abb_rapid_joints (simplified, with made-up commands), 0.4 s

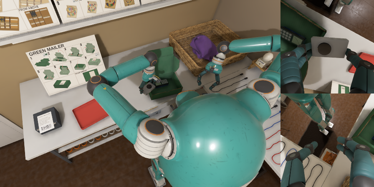R joints 89 92 -96 122 123 -65 -1, 286 -262 147, -32 37 -87, 81 58 -5, 51, tips 0 -35 146, 12 34 146, -12 33 146. L joints 84 43 -71 105 83 -89 14, 419 69 123, 0 1 -100, -43 90 1, 82, tips 0 55 145, 12 -45 147, -12 -45 147. Torso joints 479. Base. Camera -119 346 936, 52 -22 -83, -37 -93 2
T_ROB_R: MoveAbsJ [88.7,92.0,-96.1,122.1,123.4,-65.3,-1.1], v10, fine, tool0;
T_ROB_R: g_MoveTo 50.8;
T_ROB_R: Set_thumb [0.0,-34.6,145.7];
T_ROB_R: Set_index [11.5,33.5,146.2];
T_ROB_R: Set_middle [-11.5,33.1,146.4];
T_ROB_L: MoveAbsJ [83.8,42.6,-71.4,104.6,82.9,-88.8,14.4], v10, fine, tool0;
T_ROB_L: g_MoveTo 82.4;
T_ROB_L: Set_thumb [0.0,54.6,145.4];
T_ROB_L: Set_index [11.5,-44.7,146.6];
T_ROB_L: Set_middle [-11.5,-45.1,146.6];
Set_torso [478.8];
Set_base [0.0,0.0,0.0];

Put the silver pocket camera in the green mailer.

T_ROB_R: MoveAbsJ [88.7,92.0,-96.1,122.1,123.5,-65.2,-1.2], v10, fine, tool0;
T_ROB_R: Set_thumb [0.0,-34.7,145.7];
T_ROB_R: Set_index [11.5,33.6,146.1];
T_ROB_L: MoveAbsJ [87.3,30.3,-72.9,95.2,82.2,-89.1,1.2], v200, fine, tool0;
T_ROB_L: g_MoveTo 67.4;
T_ROB_L: Set_thumb [0.0,33.6,145.3];
T_ROB_L: Set_index [11.5,-28.2,145.3];
T_ROB_L: Set_middle [-11.5,-28.8,145.5];
